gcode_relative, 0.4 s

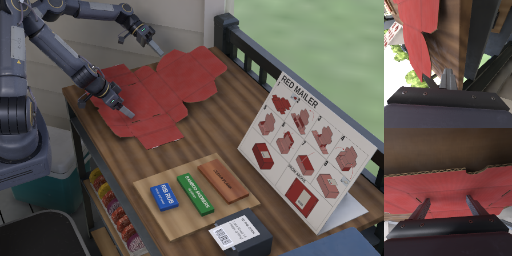R 468 -33 878, 60 0 -80, 0 100 0, 90. L 733 225 898, 39 -73 -56, 18 65 -73, 0. Base. Camera -71 -1542 2043, 37 69 -62, 88 -47 1

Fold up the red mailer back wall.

T1 G91 G1 X0.0 Y0.0 Z0.0 A0.0 B0.0 C0.0 S90.1
T2 G91 G1 X0.8 Y-17.2 Z-8.6 A0.0 B0.0 C0.0 S0.4
